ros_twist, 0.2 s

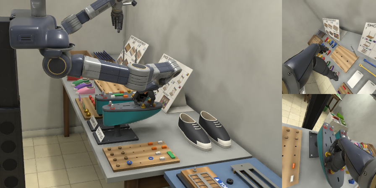R 497 -41 154, -4 3 -100, -85 52 5, 10, tips 17 29 107, 18 65 107, 7 43 74, -10 40 66, -21 39 59. L 539 559 429, -1 0 -100, -34 -94 0, 96, tips 15 12 123, 21 -106 124, 4 -106 125, -13 -107 122, -28 -104 102. Base. Camera -42 -1451 753, 33 88 -33, 94 -33 6

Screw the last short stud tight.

right_twist: {linear: {x: 0.000, y: 0.000, z: 0.000}, angular: {x: 0.00, y: 0.00, z: 0.00}}
right_gripper: {position: 0.008}
right_thumb: {thumb_x: 0.000, thumb_y: 0.014, thumb_z: 0.000}
right_index: {index_x: 0.000, index_y: -0.010, index_z: 0.000}
right_middle: {middle_x: 0.000, middle_y: 0.000, middle_z: 0.000}
right_ring: {ring_x: 0.000, ring_y: 0.000, ring_z: 0.000}
right_little: {little_x: 0.000, little_y: 0.000, little_z: 0.000}
left_twist: {linear: {x: 0.000, y: 0.000, z: 0.000}, angular: {x: 0.00, y: 0.00, z: 0.00}}
left_gripper: {position: 0.096}
left_thumb: {thumb_x: 0.000, thumb_y: 0.000, thumb_z: 0.000}
left_index: {index_x: 0.000, index_y: 0.000, index_z: 0.000}
left_middle: {middle_x: 0.000, middle_y: 0.000, middle_z: 0.000}
left_ring: {ring_x: 0.000, ring_y: 0.000, ring_z: 0.000}
left_little: {little_x: 0.000, little_y: 0.000, little_z: 0.000}
cmd_vel: {linear: {x: 0.000, y: 0.000}, angular: {z: 0.00}}
